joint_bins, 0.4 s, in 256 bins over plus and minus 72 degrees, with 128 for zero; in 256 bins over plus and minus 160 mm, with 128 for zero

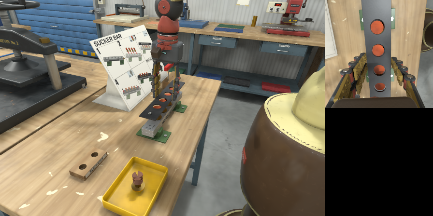R joints 8 3 36 103 0 37 91, 500 -68 118, 0 0 -100, -99 15 -1, 55. Torso joints 256. Camera 368 554 445, 19 -83 -53, -97 -24 2

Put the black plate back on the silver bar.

128 129 129 128 128 127 128 81 128
